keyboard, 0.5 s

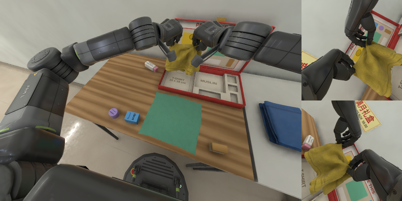R 198 242 441, 20 79 58, -42 -47 78, 0, tips 18 43 122, 21 58 126, 5 57 125, -13 51 122, -28 52 109. L 95 243 478, 20 79 58, -72 52 -46, 0, tips 15 -46 121, 21 -60 126, 4 -55 124, -12 -52 122, -28 -54 109. Base. Camera 456, -3 83 56, 100 4 0

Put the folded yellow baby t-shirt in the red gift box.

R> d7 f10 w21 i6 l2 index -1 -1 0 L> d7 f11 w22 i6 l2
